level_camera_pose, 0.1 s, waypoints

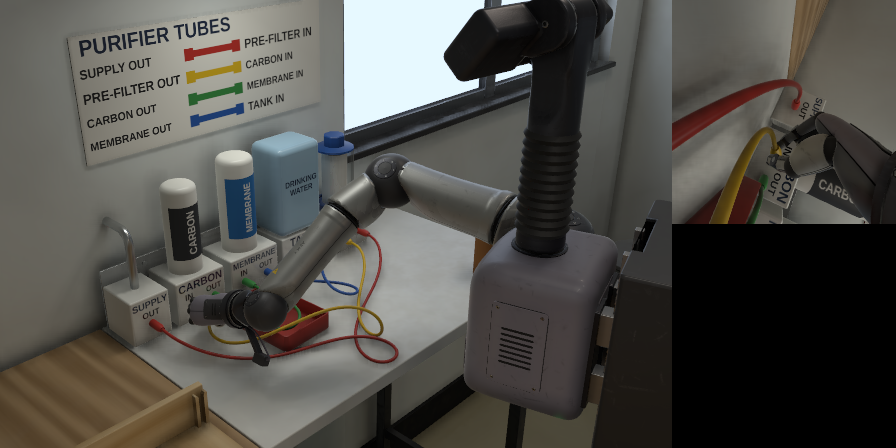R -239 728 1184, -13 51 85, -99 -9 -10, 3, tips 13 28 105, 13 51 106, 5 38 53, -8 36 47. Base. Camera 767, 0 42 91, 100 1 0
R440682546487551585401491490003t500500500i500500500m500500500r500500500 B500500500

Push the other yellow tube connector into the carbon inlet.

R440682546487551585401491490000t501513496i502488496r500499500
